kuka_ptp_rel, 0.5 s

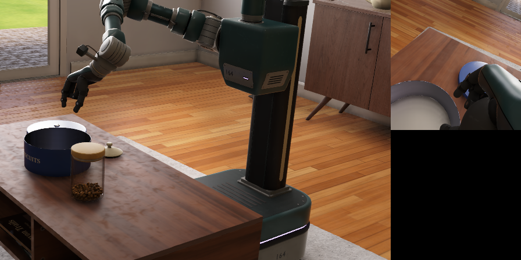R joints 112 37 -121 105 -112 92 -22, 584 -203 594, 35 4 -94, 9 -100 -1, 29, tips 15 17 124, 15 77 125, 6 43 75, -10 40 66, -21 39 59. Torso joints 279. Camera 1534 1458 1182, -62 -71 -32, -77 64 7

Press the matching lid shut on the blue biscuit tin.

PTP_REL {A1 -1.12, A2 13.50, A3 -5.02, A4 3.82, A5 -5.96, A6 -0.39, A7 3.74}
GRIP(29.3)
